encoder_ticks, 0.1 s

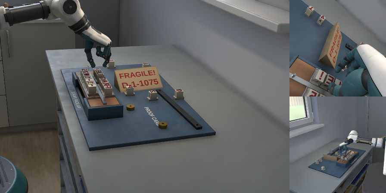R joints 3 51 97 40 -61 19, 466 -506 111, 0 0 -100, 98 -20 0, 12, tips 15 28 124, 16 67 125, 7 44 63, -10 42 56, -22 42 51. Torso joints 412. Base. Camera 1 -1655 548, 45 79 -41, 88 -47 5
2084,2630,3146,2503,1351,2264,12,15,28,124,16,67,125,7,44,63,-10,42,56,-22,42,51,412,0,0,2048

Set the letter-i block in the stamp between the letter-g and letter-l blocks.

2078,2640,3157,2505,1350,2274,16,15,25,124,16,69,125,7,43,69,-10,41,60,-21,40,57,412,0,0,2048
